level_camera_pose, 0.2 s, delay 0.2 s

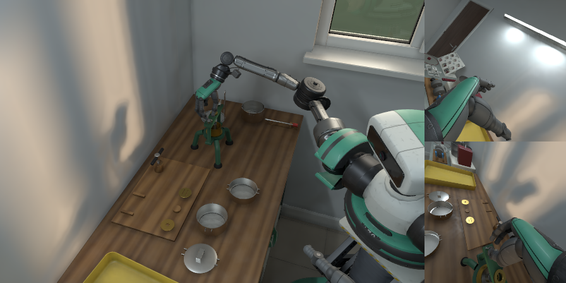R -13 820 1134, 10 98 -17, -90 1 -44, 16, tips 15 31 124, 24 62 125, 6 63 125, -10 40 66, -21 39 59. L 126 529 306, -73 4 68, 68 15 72, 96, tips 15 12 123, 21 -106 124, 4 -106 125, -13 -107 122, -28 -104 102. Base. Camera 1068, 0 64 76, 100 0 0
R497705533510598483410501456016t500500500i500500500m500500500r500500500l500500500 L532632327427504568568515572096t500500500i500500500m500500500r500500500l500500500 B500500500

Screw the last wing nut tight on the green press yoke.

R497710533509598482409501460016
